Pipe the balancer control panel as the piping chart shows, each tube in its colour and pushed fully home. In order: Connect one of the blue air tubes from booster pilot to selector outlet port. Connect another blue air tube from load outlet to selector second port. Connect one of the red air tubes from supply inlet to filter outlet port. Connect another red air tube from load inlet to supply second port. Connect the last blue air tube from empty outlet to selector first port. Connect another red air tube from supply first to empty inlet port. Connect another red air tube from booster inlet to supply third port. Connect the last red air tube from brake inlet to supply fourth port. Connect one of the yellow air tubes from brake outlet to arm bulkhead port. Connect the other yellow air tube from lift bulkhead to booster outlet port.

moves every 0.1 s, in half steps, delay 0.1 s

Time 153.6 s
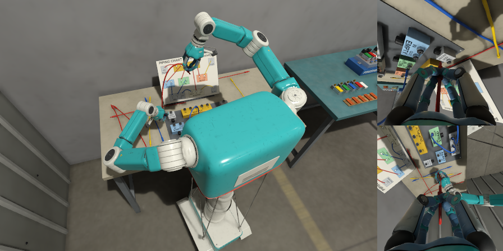C552 R502651455471596498433479429001t500497620i506500623m500512621r488500621e579632475 L467736456535580549409541498004t500508622i508500622m500490623r490500622e425705362

hold
hold
hold
hold
hold
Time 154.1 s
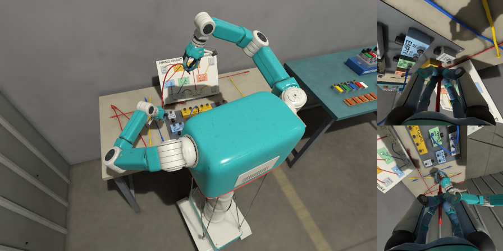C552 R502651455471596498433479429001t500497620i506500623m500512621r488500621e579632475 L467736456535580549409541498004t500508622i508500622m500490623r490500622e425705362

hold
hold
hold
hold
hold
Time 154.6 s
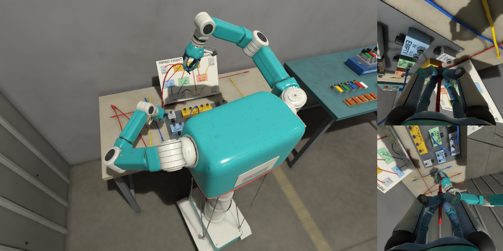C552 R502651455471596498433479429001t500497620i506500623m500512621r488500621e579632475 L467736456535580549409541498004t500508622i508500622m500490623r490500622e425705362

hold
hold
hold
Lt500475480m499537465
hold
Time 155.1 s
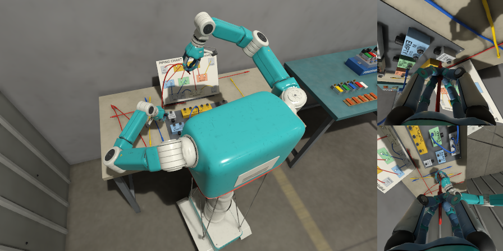C552 R502651455471596498433479429001t500497620i506500623m500512621r488500621e579632475 L467736456535580549409541498004t500508622i508500622m500490623r490500622e425705362

hold
hold
R504524509500502504500 L501490507497500501500
R508556520501504512500 L502484519494500504500
R512584533501506516500 L504476529491500504500
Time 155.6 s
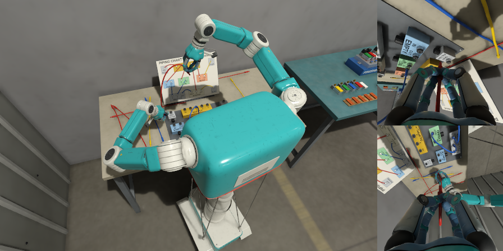C552 R503656457468595499433476429001t500497620i506500623m500512621r488500621e582636478 L467735458534581547408540498004t500508622i508500622m500490623r490500622e425703365

R516600539500508518500 L505472534490500506500
R514608538500510518500 L503470535489500508500t499475481m499537464
R515610537502510519500r522500486 L505472534489500508500
R514610538502508519500 L506474537487500509500
R514610538502508519500 L510480538487500509500m499537464
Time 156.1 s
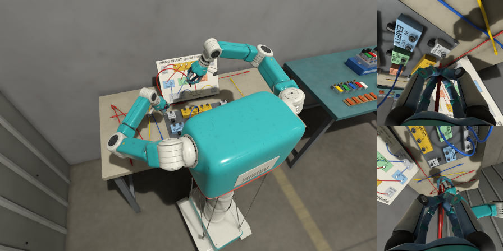C552 R506686468452588503433465435001t500498620i506500623m500512621r488500621e598659485 L468728467529588538406533494004t500507622i508500622m500490623r490500622e428697380

R514608538502508519500 L512492538486500511500m499537464
R514608538502508519500 L516506535484500510500m499537464
R512608538504510518500e556574490 L519516530485500508500t499476481m499538463
R508610538504510518500 L520524523487500507500t499476481m499538463
R498608535504510520500 L517530520490500506500t499476481m499538463
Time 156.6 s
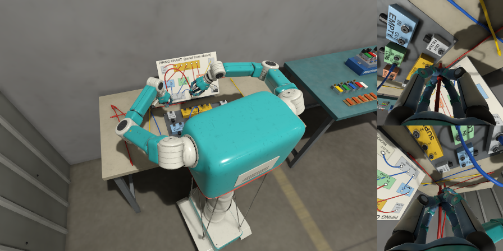C552 R509716479439578509434456439001t500498620i506500623m500512621r488500621e613681484 L472732476522594525404525490004t500507622i508500622m500490623r490500622e436692395

R487608531504510520500 L516532517492500507500t499476481m498537463
R467604526504508518500t500516488i470500475m500475481r523500484 L515534514493500505500t499476481m498538463
R453596519505508516500 L513532511t499476481m498538463
R460570509t500518485i467500470m500472477r526500480 L508524506499500502500t499476481m498538463
R479542501t500520483i465500467m500469474r529500477 L504516500t499476481m498538463
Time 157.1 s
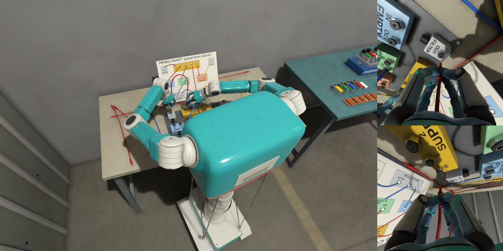C552 R500742485429568516437448442001t500498620i506500623m500512621r488500621e611700476 L475741480519596520403521489004t500507622i508500622m500490623r490500622e443693400

R494516499t500519484i466500468m500470475r528500478 Lt499476481m498538463
Rt500514490i472500478m500476483r521500486 Lt499476482m498538463
Lt499476482m498538463
Lt499476482m498538463
Ri472500477 Lt499476482m498538463
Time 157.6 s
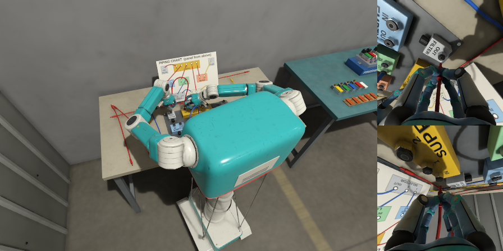C552 R500744485429568516437448442001t500498620i506500623m500512621r488500621e609701475 L476742480518596520403521489004t500507622i508500622m500490623r490500622e443694400

Lt499476482m498538463
Lt499476482m498538463
Lt499476482m498538463
Lt499476482m498538463
Lt499476482m498538463
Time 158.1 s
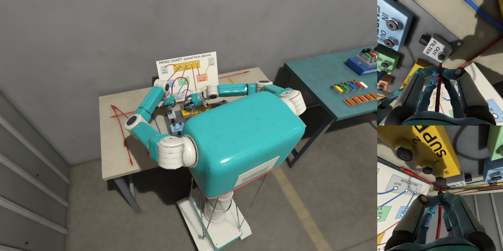C552 R500744485429568516437448442001t500498620i506500623m500512621r488500621e609701475 L476742480519596520403521489004t500507622i508500622m500490623r490500622e443694400

Lt499476482m498538463
Lt499476482m498538463
Lt499476482m498538463
R500498500500500496500 L498500499496500503500t499476482i467499469m498538463r536499467
R500500500500500491500 L495502497490500506500t499476482m498538462
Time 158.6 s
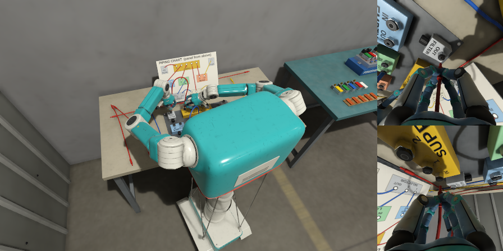C552 R500744486430569516436449442001t500498620i506500623m500512621r488500621e609701475 L475742480518597519403520488004t500507622i508500622m500490623r490500622e444694401

R500502500500500487500 L493504496487500507500t499476482i467499469m498538462
R500506500 L497506496t499476482i467499469m498538462
R501508498 L501506498t499476482i467499469m498538462
R501510498 L502508496t499476482i467499469m498538462r536499466
R501510498 L501508498t499476482i467499469m498538462r536499466
